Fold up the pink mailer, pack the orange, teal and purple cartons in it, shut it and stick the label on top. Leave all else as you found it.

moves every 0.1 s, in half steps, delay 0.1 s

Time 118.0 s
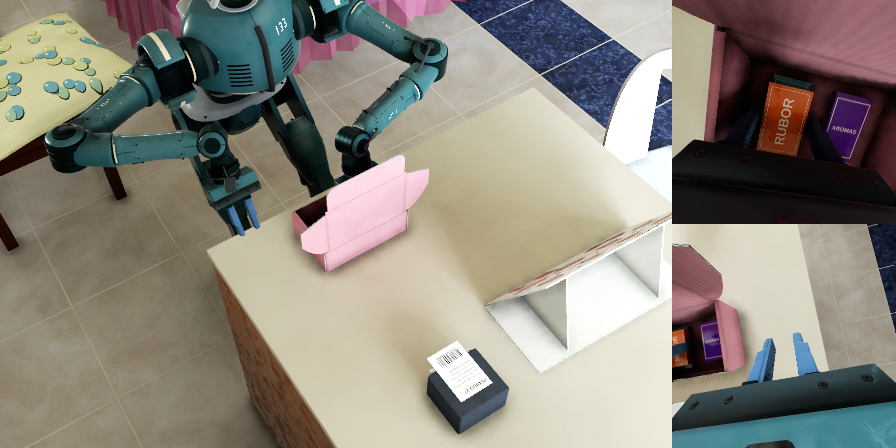C552 R439854526527587458416500446026e349804545 L502881555512597479415499447065e543821625

R506486494521540512500 L500452500e501468497
R511482495527548513500 L501444502
R510482497528548510500 L501446502500500500495
R510484497528548508500 L505444503500504500500
R511482496527546506500 L509446503501510502500
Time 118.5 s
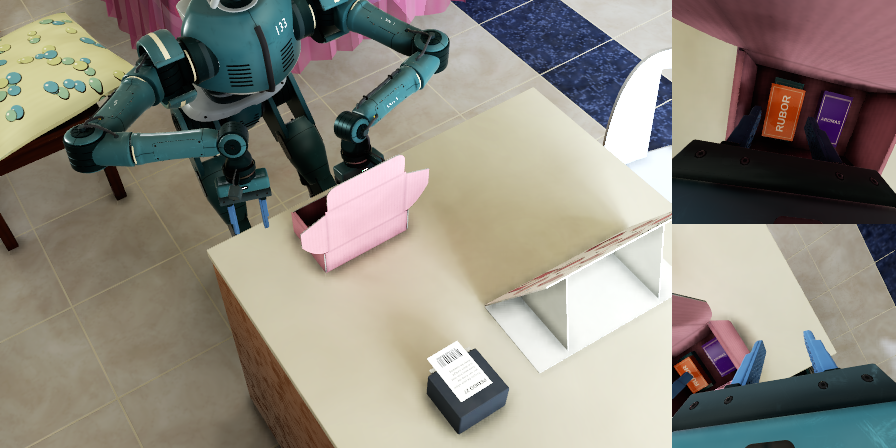C552 R441851524506596472402500480058e361799541 L502869555512597479415499448060e543815625

R514482498528548504500 L512448505503528501500
R514482498529548499500 L516448505501548502500
R516482497529548497500e526492496 L524452509501556502500
R518482497528548496500e522492497 L529456512501558502500
R520482496527546492500 L531462513501560502500
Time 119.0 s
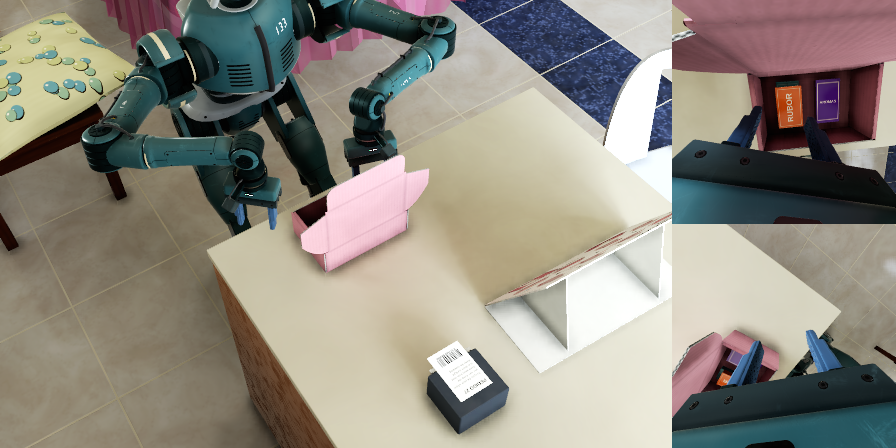C552 R445845523498600501404498529060e373797538 L508854557502597477401498486060e549809633

R522484495528548489500 L534464517502560499500
R524484495527548487500 L537466518502560499500
R525484492524548484500 L537468518503558501500
R526486490522548483500 L539468519503558501500
R526488490521546481500 L539468519500560500500e508486519
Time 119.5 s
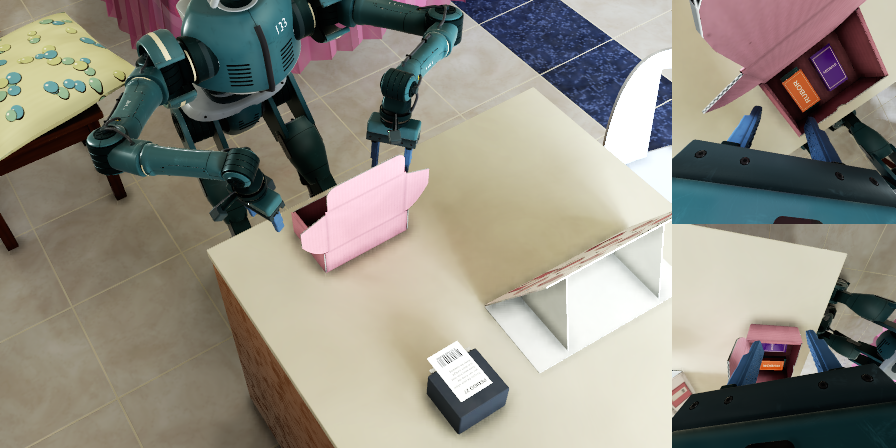C552 R451841522514597520424497565060e374798538 L516846561490597480406497535060e552808639

R527488487519542481500 L539468517500560500500
R526488483516538483500 L541468517502560499500
R526492483507524489500 L542472508502560499500
R522496483 L544476499502554499500
R522498483499500498500 L543484483502534499500
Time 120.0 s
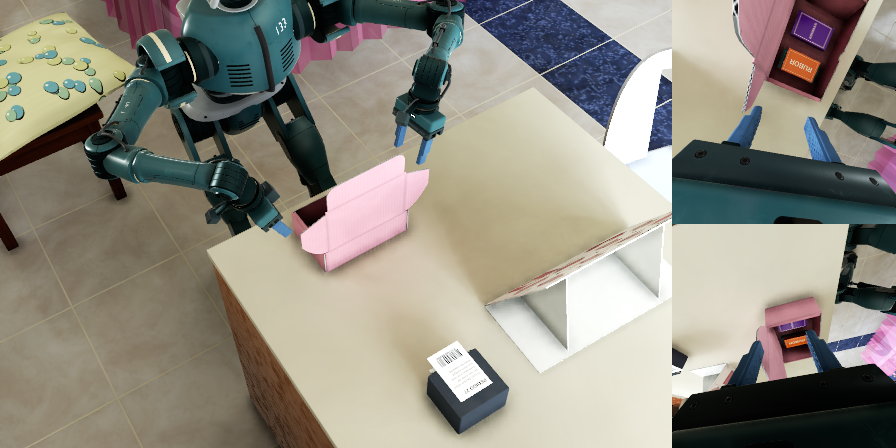C552 R458839518534591525447496585060e372801538 L528837565481598489439497579060e553806642

R521500481 L541492469500516500500
R522502483 L531502457499504498500
R520504483 L522506456
R519504481 L512506471
R517506482
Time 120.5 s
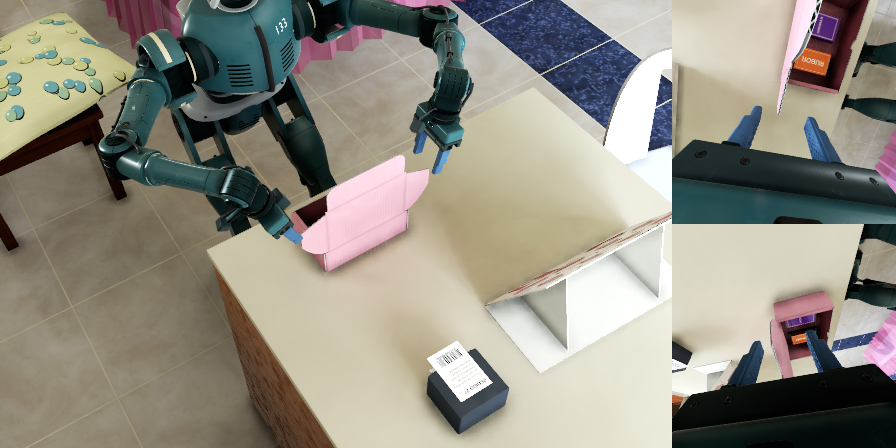C552 R463839513534590525447497585060e380801537 L536836555480598492448496585060e548804633

R512504490
hold
hold
hold
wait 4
R506516500497502499484e496496501 L497518497497500499484
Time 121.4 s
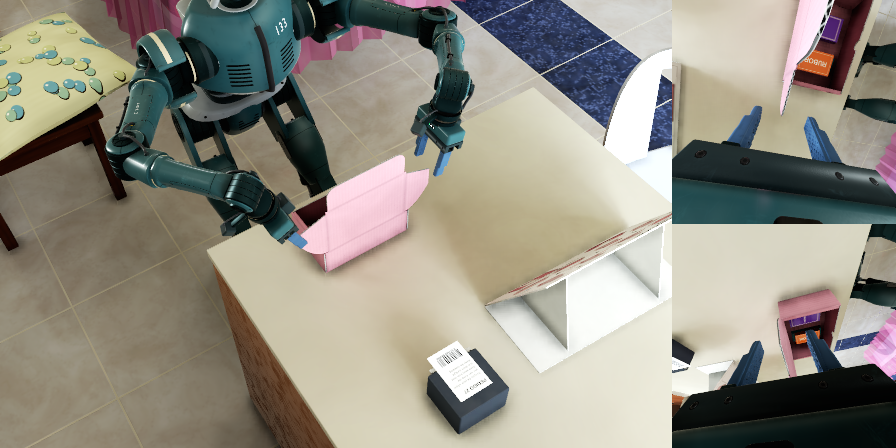C552 R465840511534591525447497585060e383802537 L536837555481598492448497585060e548804632

R515534500495504497470e496506499 L494538494495500497470
R518542503495502497500 L492546494495500497500
R514538506497500499465 L492540496497500499469
R510526505 L495528497
R505514503500500500467 L499514498500500500471
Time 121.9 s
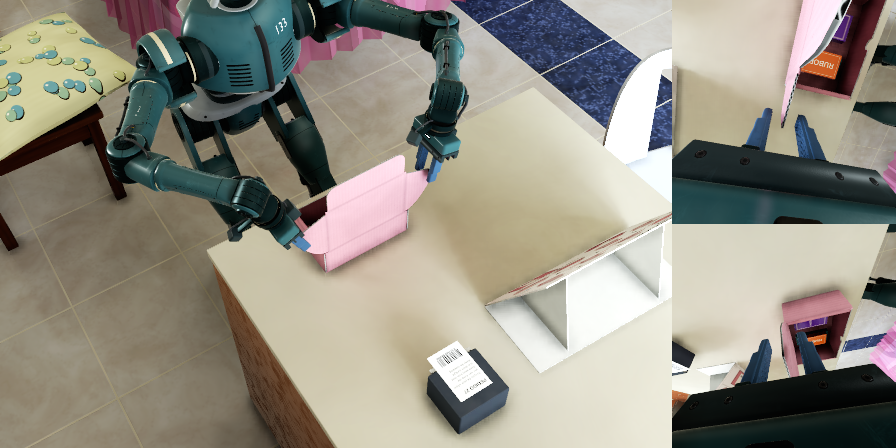C552 R469848512536591522448500585028e383804536 L535846554482598489448500585024e549809634

L499506498
hold
R500500500
hold
hold
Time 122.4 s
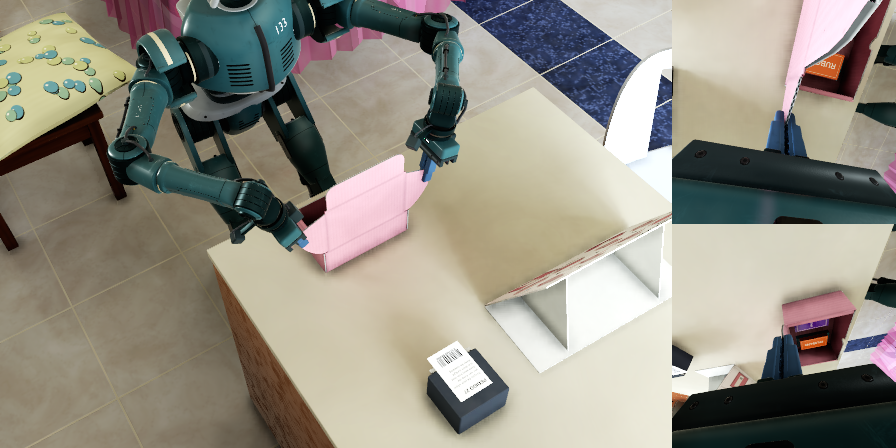C552 R469849512536591522448500585002e383804536 L535847554482598489448500585002e549809634

R501500502500504500500 L498500501500496500500
R497500509497518499500 L492500509497480499500e511494522
R491502519495536497500 L486500517495464497500
R489502526494548495500 L481502520494452495500
R490504528496554495500e444484509 L479502519495446497500
R495504531496558495500e453480510 L476504518493442498500
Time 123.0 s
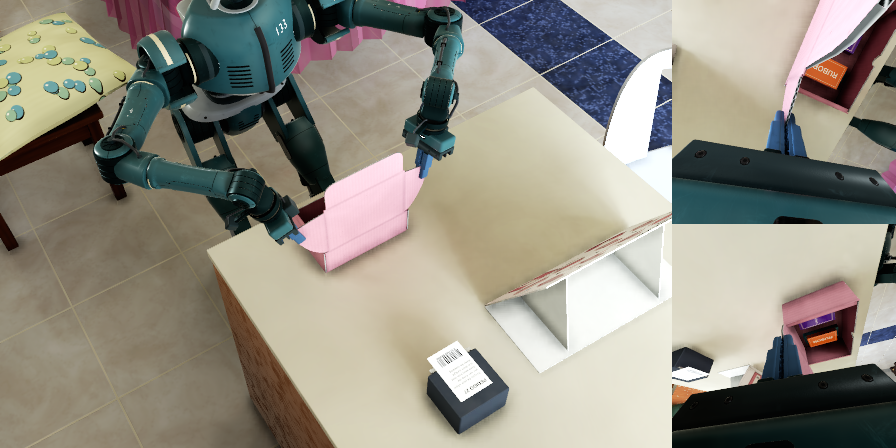C552 R467849515542590510469504595002e374804537 L532847557487597482430504571002e552809640

R497506532496560493500e468476510 L474504517494440500500
R500506534496562493500e480480508 L471504515494438500500
R504508532498564492500 L470504511494436500500
R507508529498564492500 L467506508492436502500
R509508529497564490500 L468506506492436502500
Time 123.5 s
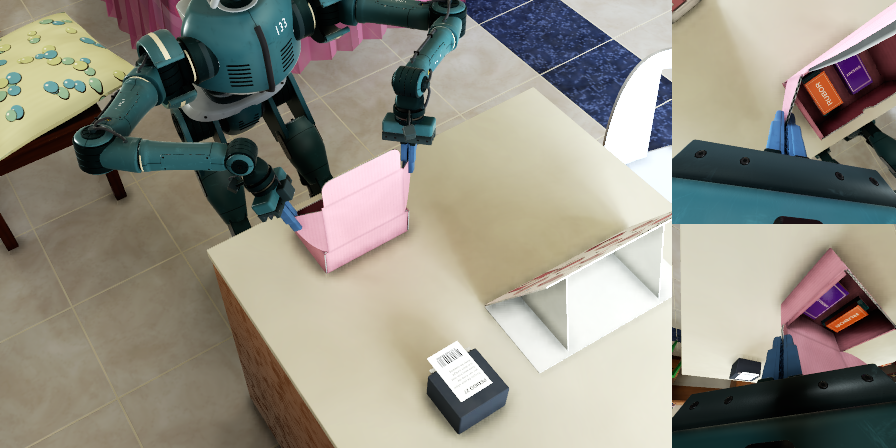C552 R467850524546587482524507597002e366799539 L525848561500596471403507522002e555808646

R512508526499564490500 L469506501492438502500
R514508525499562490500 L470506499491440505500
R517506520499558490500 L474506496491444505500
R518506517499556490500 L475504495491446505500
R517506514499552490500e566490498 L477504493491450505500
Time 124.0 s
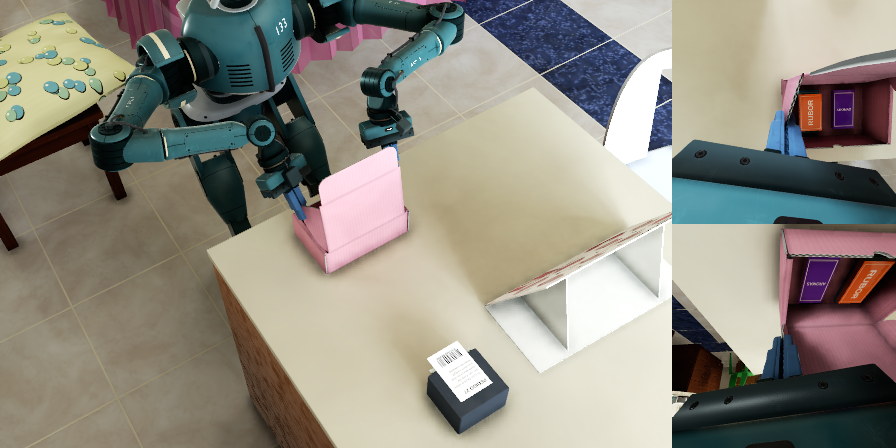C552 R470851532537582457573503568002e377796538 L517849562515593466406503466002e553808641

R514506512496544489500 L479506494488456502500
R504514511488528487500 L486512502482474495500
R495520510477512486500 L491518511477490486500
R491522511472504486500 L492522515474498483500
R490524509472502486500 L494524514474498483500
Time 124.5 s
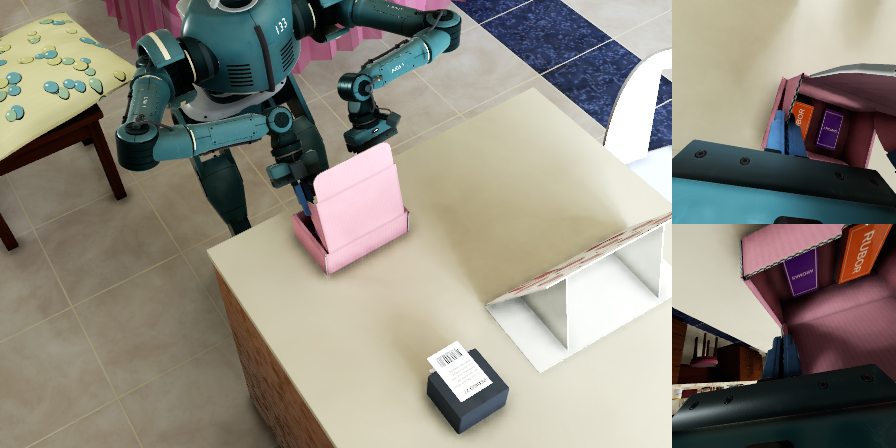C552 R473854536532573440590496544002e389796537 L512852562528587459420497440002e551810637

R492524507472500486500 L496524514473500481500
R492524507471500486500e524524497 L498524513475502480500e506516506
R492522507473500487500e529524499 L498526513476502482500e503516501
R494522506476500489500e532520501 L499524511478500484500
R497522505477500488500e551494509 L499524509480500483500
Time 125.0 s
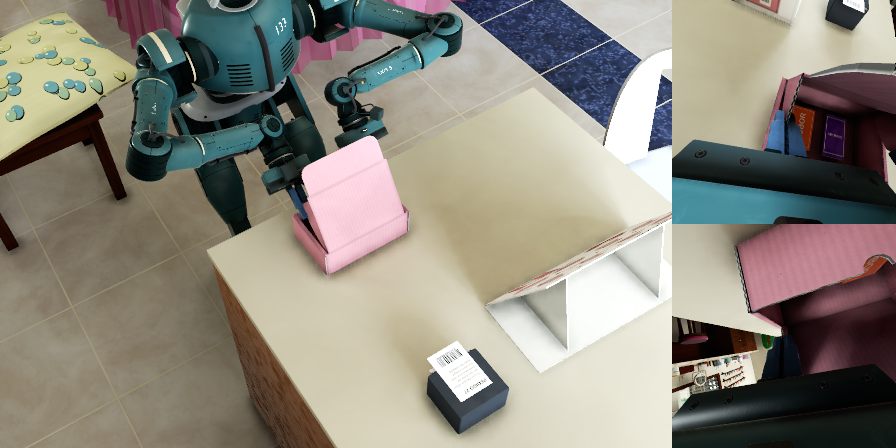C552 R471860539543550425588495547002e393803537 L510858565539568438418495442002e552815640

R497518503480502489500e581448525 L500520506481500485500
R498508501488502495500e564448524 L501512504
L503504501497498497500
hold
hold
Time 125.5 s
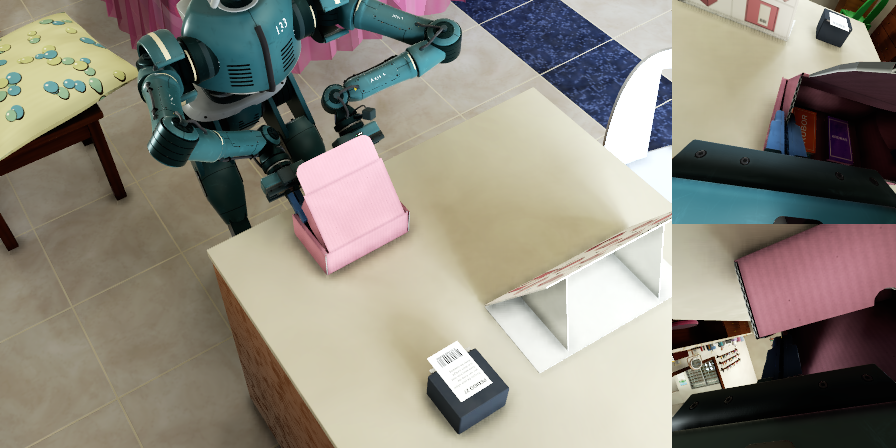C552 R470864540547536419587495548002e406797540 L510862566544556430417495444002e552819639

L503500501500498500511
hold
hold
hold
hold
